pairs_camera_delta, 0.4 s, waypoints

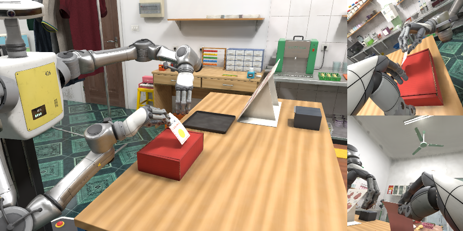R -31 16 939, 81 17 56, 48 -73 -48, 0, tips 17 44 134, 25 56 135, 6 57 134, -11 56 133. L 26 -28 1083, -5 96 27, 1 -27 96, 59, tips 12 -13 134, 25 -88 135, 6 -88 135, -11 -89 131. Base. Camera 1366, -1 -94 -35

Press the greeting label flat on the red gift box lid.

R: position x=-8 y=+30 z=+16 rotation rx=+0.0 ry=-0.2 rz=+0.0 thumb thumb_x=-4 thumb_y=+10 thumb_z=-4 index index_x=-2 index_y=-7 index_z=-2 middle middle_x=+0 middle_y=-1 middle_z=-1 ring ring_x=+0 ring_y=-1 ring_z=+0 | L: position x=+34 y=+31 z=-34 rotation rx=+4.9 ry=+6.8 rz=+5.8 grip=-1 thumb thumb_x=+0 thumb_y=-1 thumb_z=+0 index index_x=+0 index_y=+0 index_z=+0 middle middle_x=+0 middle_y=+1 middle_z=+0 ring ring_x=+0 ring_y=+0 ring_z=+0 | base forward=+0 left=+0 turn_left=+0.0
